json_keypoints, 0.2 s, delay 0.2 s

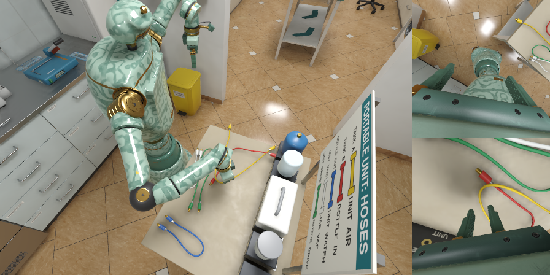R 429 -360 65, 13 6 -99, -35 94 1, 29. L 291 138 336, 0 0 -100, 0 -100 0, 110. Base. Camera 380 -741 898, -4 58 -81, 100 1 -4
{"right": {"points": [414.4, -367.0, 183.6, 437.9, -382.8, 64.5, 421.0, -337.3, 65.0]}, "left": {"points": [290.8, 137.9, 456.3, 290.8, 72.9, 336.3, 290.7, 202.9, 336.3]}, "base": [0.0, 0.0, 0.000]}

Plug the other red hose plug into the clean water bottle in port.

{"right": {"points": [414.0, -366.1, 180.8, 437.6, -382.1, 61.7, 420.5, -336.5, 62.2]}, "left": {"points": [290.5, 138.0, 456.3, 290.6, 73.1, 336.3, 290.5, 203.1, 336.3]}}
